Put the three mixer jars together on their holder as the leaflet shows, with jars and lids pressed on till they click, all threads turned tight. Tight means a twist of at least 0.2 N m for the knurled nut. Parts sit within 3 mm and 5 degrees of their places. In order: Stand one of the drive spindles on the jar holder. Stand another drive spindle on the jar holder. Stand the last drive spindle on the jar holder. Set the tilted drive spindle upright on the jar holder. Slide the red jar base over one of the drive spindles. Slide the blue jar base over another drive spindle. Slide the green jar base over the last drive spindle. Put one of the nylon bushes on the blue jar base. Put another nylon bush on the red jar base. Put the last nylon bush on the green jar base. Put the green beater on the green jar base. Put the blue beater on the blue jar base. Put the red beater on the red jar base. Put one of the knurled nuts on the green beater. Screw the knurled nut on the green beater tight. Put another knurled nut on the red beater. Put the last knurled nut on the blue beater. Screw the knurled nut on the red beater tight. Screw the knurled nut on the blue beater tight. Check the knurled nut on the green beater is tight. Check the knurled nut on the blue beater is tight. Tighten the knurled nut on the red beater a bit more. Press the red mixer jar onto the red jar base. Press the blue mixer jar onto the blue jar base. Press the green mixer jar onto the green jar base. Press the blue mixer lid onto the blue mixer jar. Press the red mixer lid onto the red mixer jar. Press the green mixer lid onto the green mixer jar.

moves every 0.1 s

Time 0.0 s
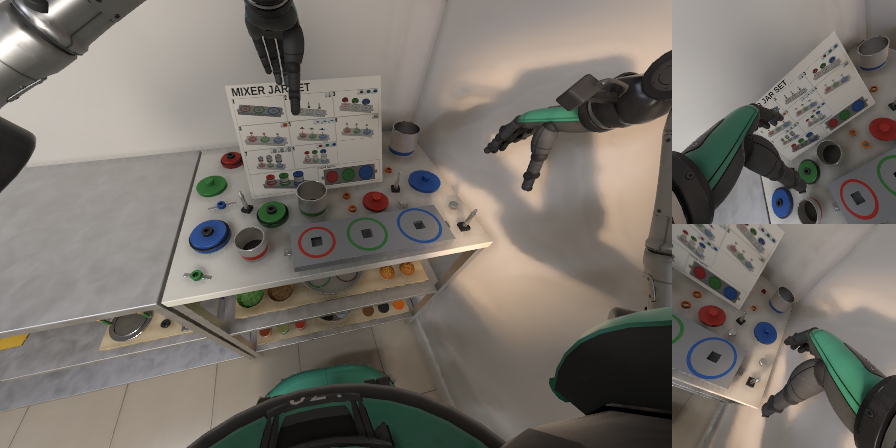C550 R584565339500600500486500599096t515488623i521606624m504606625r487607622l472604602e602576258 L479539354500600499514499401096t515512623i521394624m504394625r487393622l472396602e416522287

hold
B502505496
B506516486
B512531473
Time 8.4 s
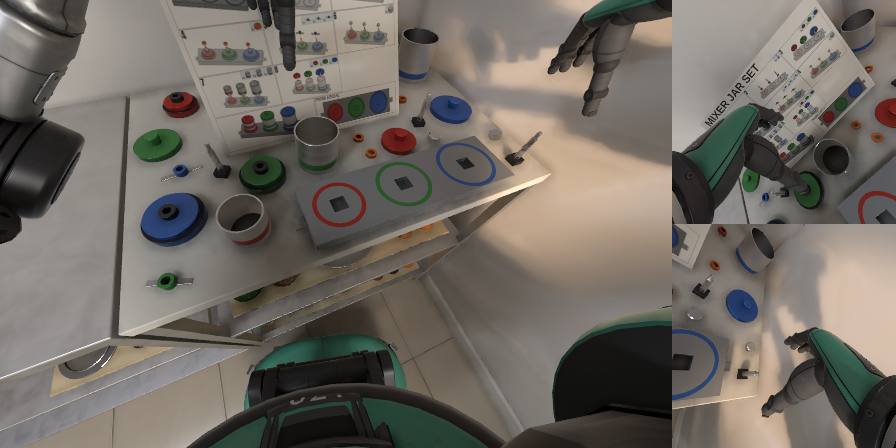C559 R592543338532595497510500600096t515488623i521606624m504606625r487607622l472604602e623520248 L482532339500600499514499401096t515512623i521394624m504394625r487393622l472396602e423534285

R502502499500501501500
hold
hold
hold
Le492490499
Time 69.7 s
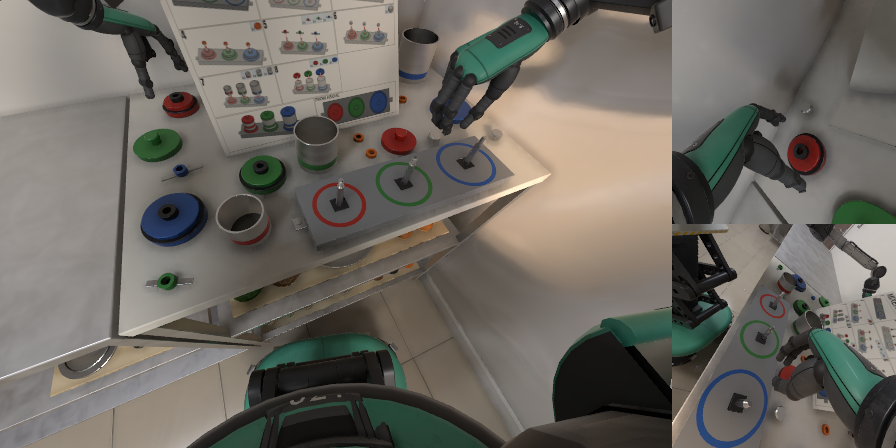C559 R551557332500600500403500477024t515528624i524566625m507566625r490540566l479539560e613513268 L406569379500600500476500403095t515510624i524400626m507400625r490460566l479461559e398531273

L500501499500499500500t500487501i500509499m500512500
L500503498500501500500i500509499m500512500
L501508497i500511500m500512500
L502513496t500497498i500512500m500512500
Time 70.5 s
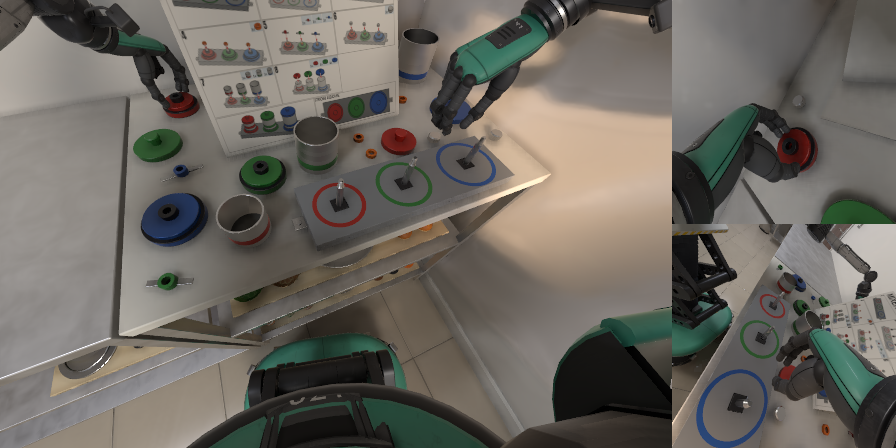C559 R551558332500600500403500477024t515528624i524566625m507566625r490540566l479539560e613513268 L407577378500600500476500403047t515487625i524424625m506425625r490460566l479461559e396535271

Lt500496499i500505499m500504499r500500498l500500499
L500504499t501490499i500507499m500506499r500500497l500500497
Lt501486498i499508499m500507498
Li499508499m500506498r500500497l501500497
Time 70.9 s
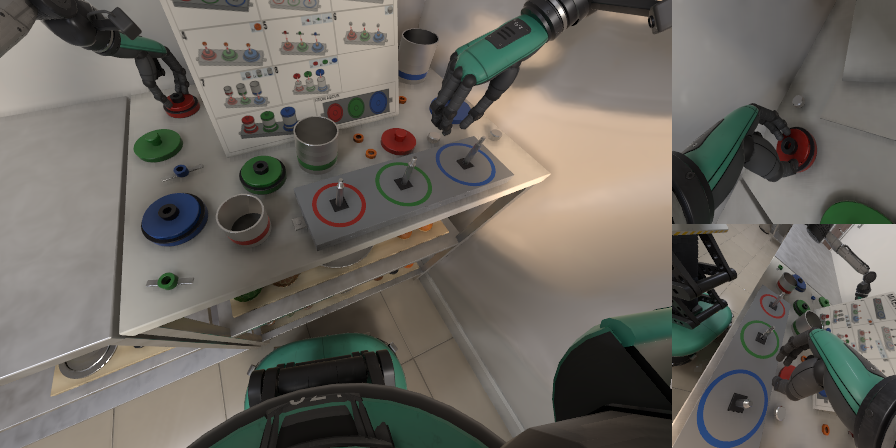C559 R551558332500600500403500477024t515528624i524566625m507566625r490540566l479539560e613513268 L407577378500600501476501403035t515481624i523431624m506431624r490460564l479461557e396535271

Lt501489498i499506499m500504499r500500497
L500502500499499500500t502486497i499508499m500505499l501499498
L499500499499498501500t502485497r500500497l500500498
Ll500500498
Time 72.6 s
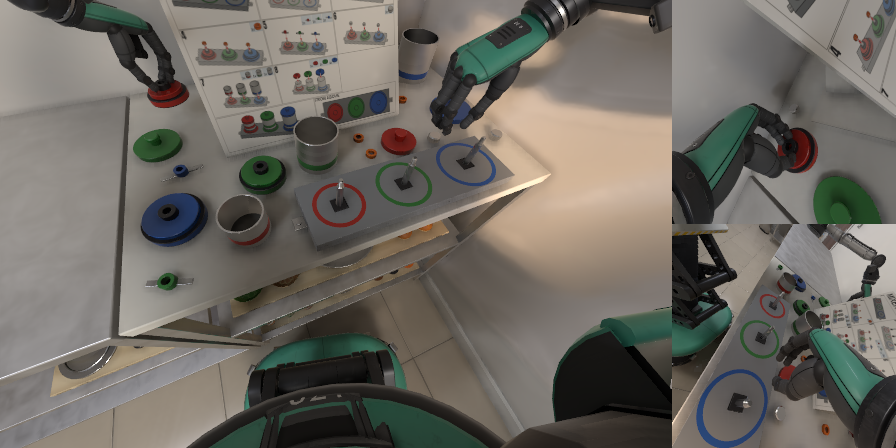C559 R551558332500600500403500477024t515528624i524566625m507566625r490540566l479539560e613513268 L410563366500600501467501406020t515473624i524438625m506439625r490457556l478459551e387532263

L521482444500513499500
L524482444499513498500
L529483446499512498500
L535484450499511498500
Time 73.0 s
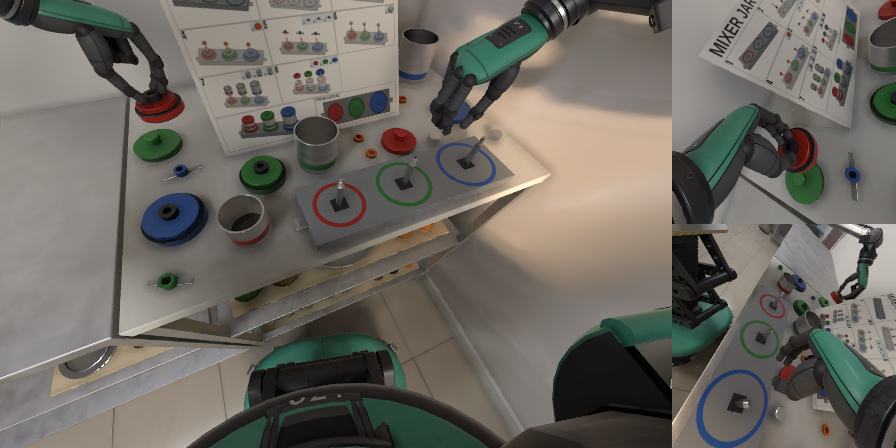C559 R551557332500600500403500477024t515528624i524566625m507566625r490540566l479539560e613513268 L420555343502600502451502413020t515473624i524438625m506439625r490457556l478459551e377531248

L543486455499509499500m500508496
L549488461499507500500e497494494
L554491467499508500500e502495505
L557493473499510500500e507497516
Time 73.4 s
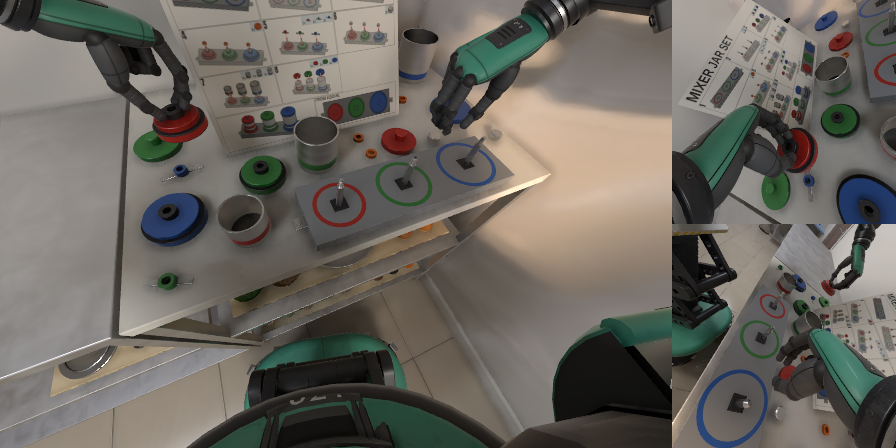C559 R551557332500600500403500477024t515528624i524566625m507566625r490540566l479539560e613513268 L440550327501600501441502419020t515473624i524438625m506439624r490457556l478459551e375529244

L559494477499510500500e511499523
L560495479499510500500e515500529
L560495480499510500500e519498532
L560496480499510500500e523498534
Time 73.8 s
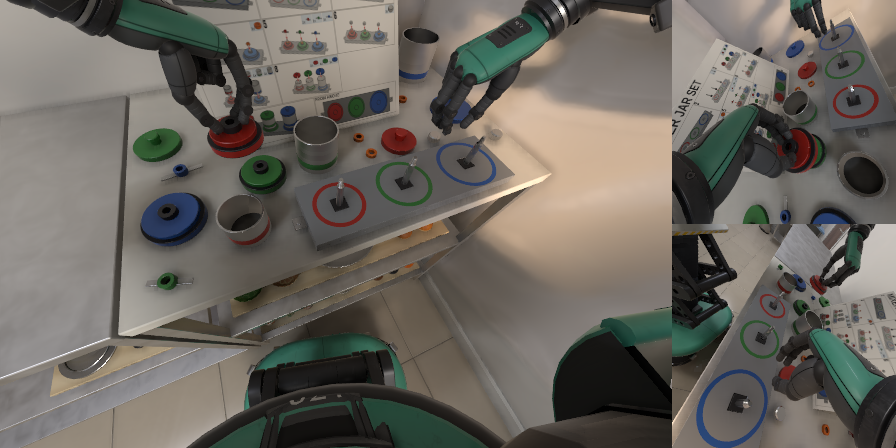C559 R551557332500600500403500477024t515528624i524566625m507566625r490540566l479539560e613513268 L465548317501600500430501429020t515473624i524438625m506439624r490457556l478459551e381528256

L560495480500510500500e526496534
L559496480500510500500e530495534
L555496481500509500500
L549496483500508500500
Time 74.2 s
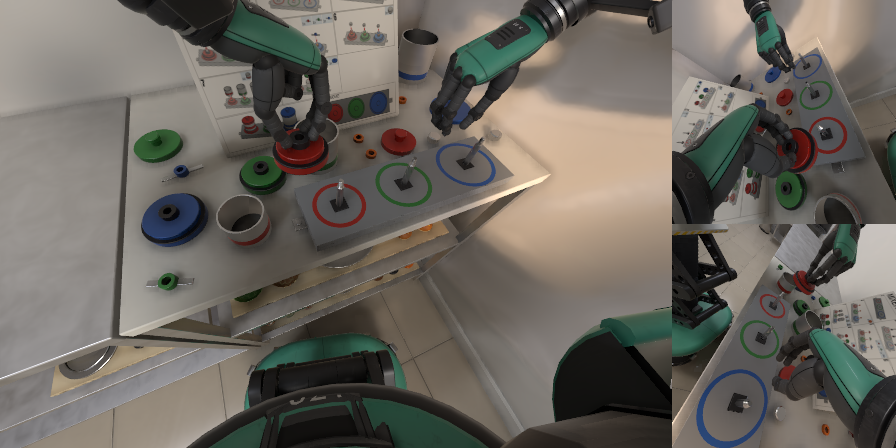C559 R551558332500600500403500477024t515528624i524566625m507566625r490540566l479539560e613513268 L489546309500600500420500439020t515473624i524438625m506439624r490457556l478459551e394527270

L537501487500505500500
L525505492500503500500
L512509496
L504509498
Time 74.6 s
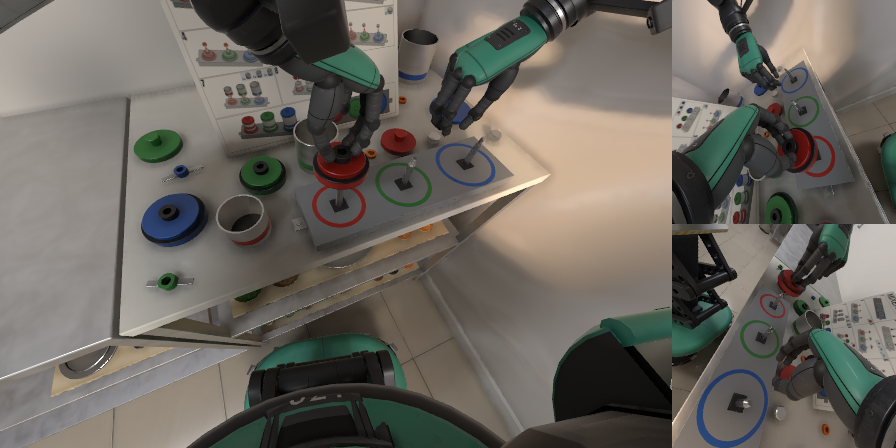C559 R551558332500600500403500477024t515528624i524566625m507566625r490540566l479539560e613513268 L501548305500600500417499444020t515473624i524438625m506439624r490457556l478459551e402527276

L500508499
L500506500
L500503500
hold
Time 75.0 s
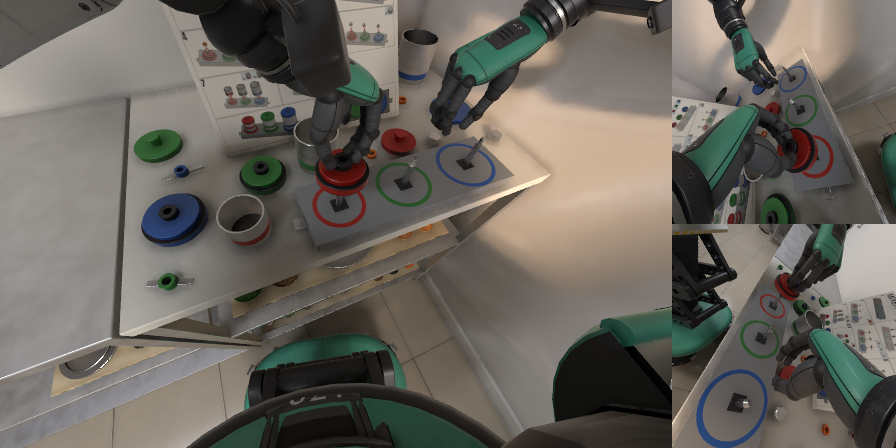C559 R551558332500600500403500477024t515528624i524566625m507566625r490540566l479539560e613513268 L501551305500600500417500444020t515473624i524438625m506439624r490457556l478459551e402528276

hold
L499506500501500499500
L499512501502500499500
L500514501
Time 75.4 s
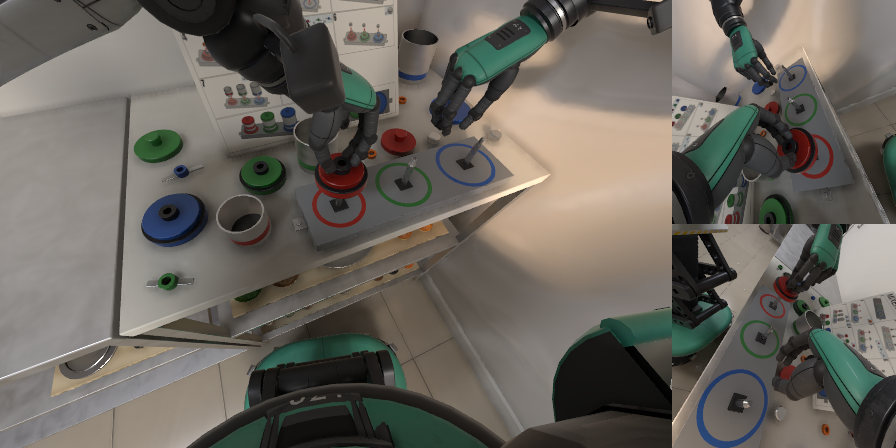C559 R551558332500600500403500477024t515528624i524566625m507566625r490540566l479539560e613513268 L501554305501600501417501444020t515473624i524438625m506439624r490457556l478459551e401530275

L500514500
L500516499
L500518500e497505498
L500521500
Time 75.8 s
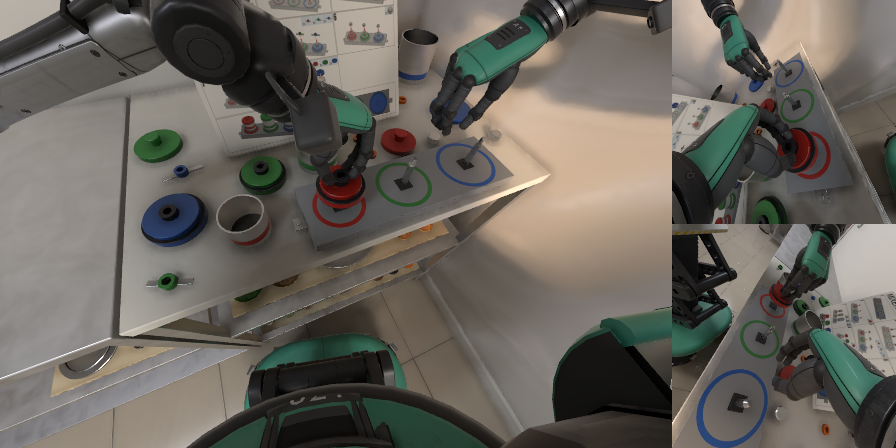C559 R551558332500600500403500477024t515528624i524566625m507566625r490540566l479539560e613513268 L501560305501600501417501444020t515473624i524438625m506440624r490457556l478459551e400532274

L500523500
L500521500
L500517500
L500510500
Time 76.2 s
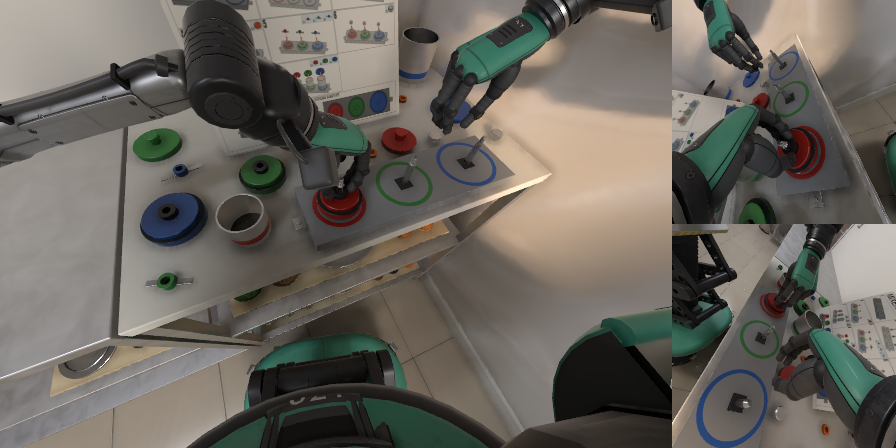C559 R551557332500600500403500477024t515528624i524566625m507566625r490540566l479539560e613513268 L501568305501600501417501444020t516473624i524438625m506440624r490457556l478459551e399536273

hold
hold
hold
Rt500494500i500506500m500506500 L500501500500499500500t501491498i499506499m500504499
Rt500492500i500508500m500508500 L500500500500498500500t500499500i500501500m500501500
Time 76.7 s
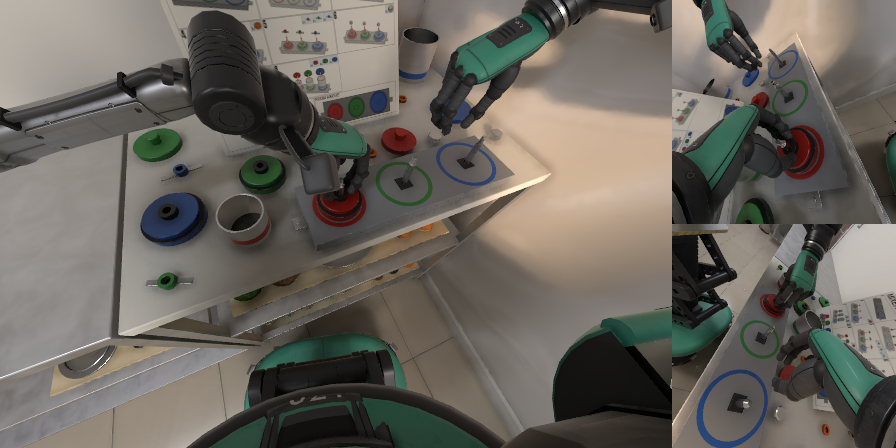C559 R551557332500600500403500477030t515525624i524569625m507570625r490540566l479539560e613513268 L501569305501600501418502443021t516474624i524437626m506439624r490457556l478459551e399537273

Lt500501500i500499500m500499500
Lt500501500i500498500m500498500
Lt500501500i500498500m500498500
L500497499t500502500i500497500m500497500
L500485499t500508500i500491500m500490500r500502504l500500502
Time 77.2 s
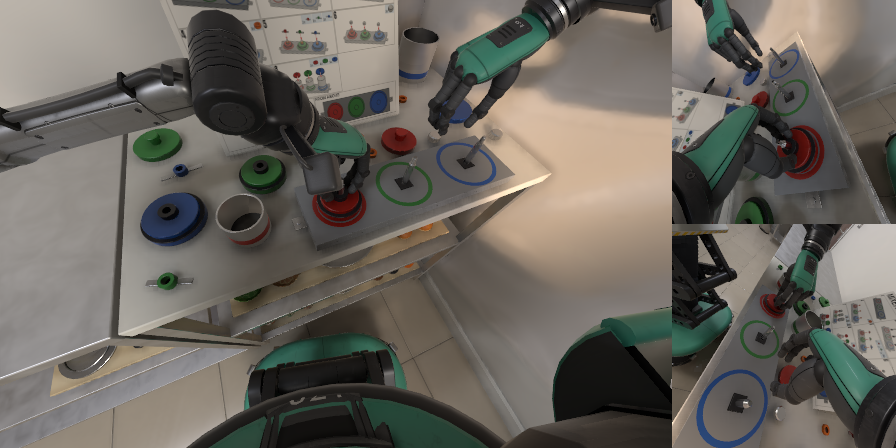C559 R551557332500600500403500477039t515520624i524574625m507574625r490540566l479539560e613513268 L501569305501600501418501442025t516476624i524435626m506437625r490457556l478459551e399536273

L499471500t500507500l500501503
L497462502t500503500m500493500r500502507l501502506
R498500499 L492460505t500499500l500501504
R487500496 L479467514m500498501r500500504l500500503e491484494
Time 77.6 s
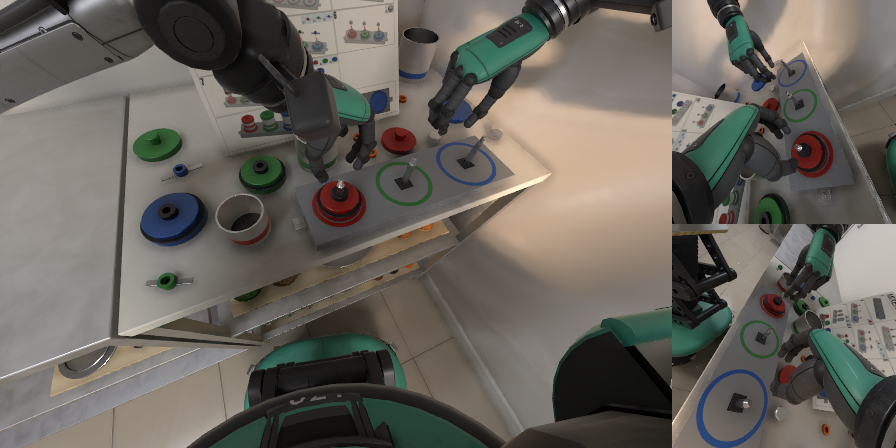C559 R551557332500600500403500477040t515520624i524574625m507574625r490540566l479539560e613513268 L500555306501600501418502443040t515481624i524427626m506427625r490459563l478460556e399530274

R472501492 L466475524r500500502l500500502
R455502488500502500500 L455478531r500500502
R444503485500503500500e489492512 L449479535l501500502
R440503483500504500500e485489516 L448479536r500500501
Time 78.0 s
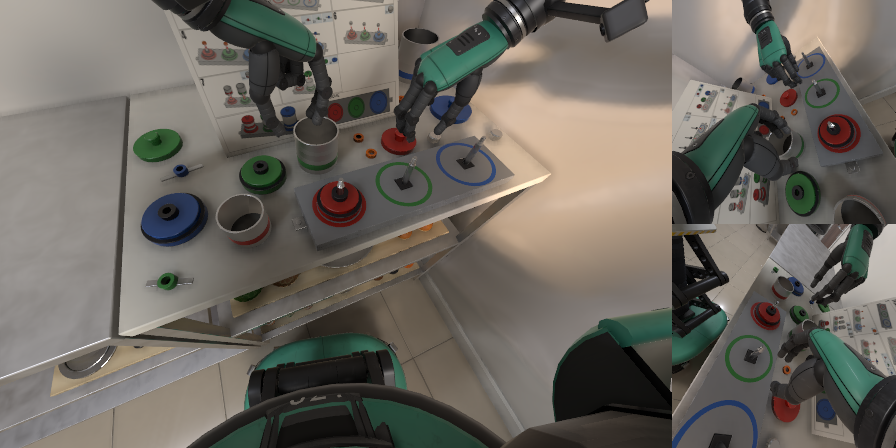C559 R534558327500600500402500479040t515520624i524574625m507574625r490540566l479539560e610511272 L482545318501600501418501443039t516480624i524427626m507426626r490459565l478460558e392527268

R439503482500504500500e482489518 L448479536l500500501
R438503482500504501500e477488521 L449478536500501501500
R438504483500505501500e472485522 L449479536
R438503483501505501500 L451479535
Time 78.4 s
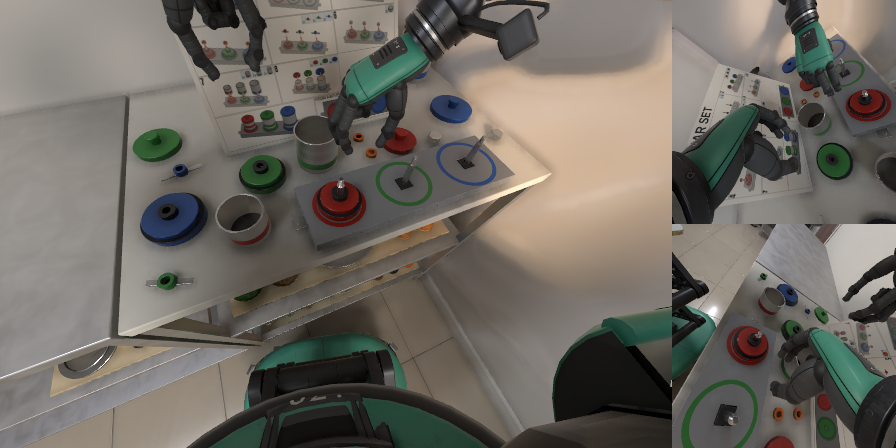C559 R511560321501600499401500484040t515520624i524574625m507574625r490540566l479539560e600505281 L463537332501600500418501443039t516480624i524427626m507426626r490459566l478460559e390525266

R438504482501505500500 L454482531
R438502482500505501500e459483521 L465485524
R438503483500505501500e453481519 L475489517
R438503483501505501500e450482516 L487494509
